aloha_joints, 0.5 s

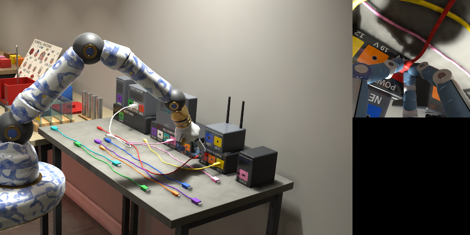R joints 27 35 5 92 24 30 -139, 645 -188 44, 49 5 -87, -13 99 -1, 4, tips 0 -20 145, 2 2 145, -7 1 147. Torso joints 413. Base. Camera -424 -1419 653, 59 75 -28, 80 -60 6
[0.467, 0.614, 0.080, 1.600, 0.417, 0.515, -2.433, 0.03, 0.000, -0.020, 0.145, 0.002, 0.002, 0.145, -0.007, 0.001, 0.147, 0.413, 0.000, 0.000, 0.000]

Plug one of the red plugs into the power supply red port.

[0.465, 0.621, 0.080, 1.588, 0.412, 0.517, -2.425, 0.36, 0.000, 0.015, 0.120, -0.038, -0.021, 0.093, 0.038, -0.022, 0.092, 0.413, 0.000, 0.000, 0.000]
